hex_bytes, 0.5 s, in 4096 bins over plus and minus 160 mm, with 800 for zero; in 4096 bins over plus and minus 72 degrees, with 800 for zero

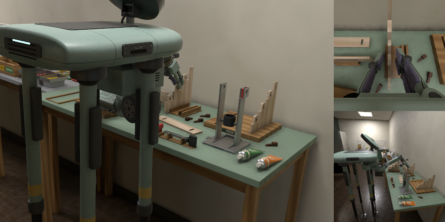R 79 443 1853, 40 77 49, 78 0 -63, 32. Base. Camera 594, 2 31 95, 100 -6 0

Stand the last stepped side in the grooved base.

807800A9C808809808BBD800800800
